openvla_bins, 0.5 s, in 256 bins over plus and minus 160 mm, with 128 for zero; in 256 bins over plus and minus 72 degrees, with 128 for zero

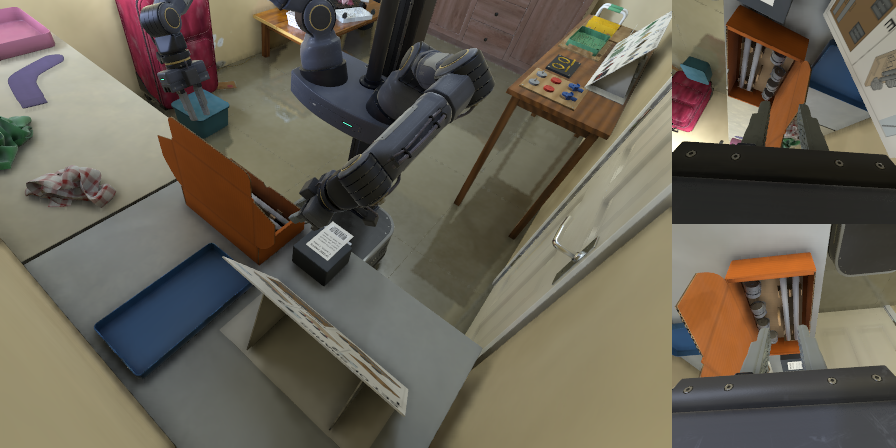R -366 -297 992, 19 81 56, 63 -54 56, 30. L -77 -28 793, -56 20 80, -42 77 -49, 30. Base. Camera 868, 13 -64 -76

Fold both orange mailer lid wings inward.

48 151 108 109 144 111 70 98 154 145 121 125 157 70 128 128 128
